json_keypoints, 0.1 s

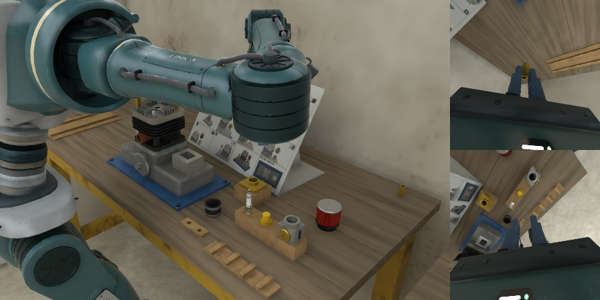R 322 -331 263, 1 0 -100, -60 -80 0, 22. L 415 273 228, 35 31 -88, -69 72 -2, 13. Base. Camera -237 -821 619, 61 65 -46, 73 -69 0
{"right": {"points": [321.2, -330.4, 383.0, 334.9, -314.1, 263.1, 309.8, -347.6, 262.9]}, "left": {"points": [372.9, 235.6, 333.9, 403.6, 285.3, 227.7, 426.6, 261.3, 228.3]}, "base": [0.0, 0.0, 0.000]}

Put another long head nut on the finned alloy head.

{"right": {"points": [321.2, -330.7, 382.7, 334.8, -314.3, 262.7, 309.8, -347.8, 262.6]}, "left": {"points": [348.6, 181.1, 354.2, 383.0, 226.0, 247.9, 396.9, 211.5, 248.2]}}
